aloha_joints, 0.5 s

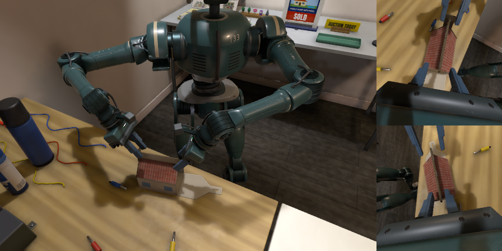R joints 55 81 -54 116 -74 71 -43, 403 -286 963, 15 48 -86, 96 -30 0, 27. L joints 88 4 -95 74 -66 58 -44, 445 -157 949, -17 -55 -82, -96 29 0, 51. Torso joints 380. Base. Camera 956 -145 1552, -75 3 -67, 6 100 -3
[1.545, 0.072, -1.650, 1.298, -1.158, 1.017, -0.776, 0.46, 0.957, 1.408, -0.941, 2.018, -1.297, 1.232, -0.742, 0.24, 0.380, 0.000, 0.000, 0.000]

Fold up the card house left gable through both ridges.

[1.495, 0.269, -1.669, 1.364, -1.173, 1.066, -0.914, 0.46, 0.957, 1.408, -0.941, 2.018, -1.297, 1.232, -0.742, 0.20, 0.380, 0.000, 0.000, 0.000]
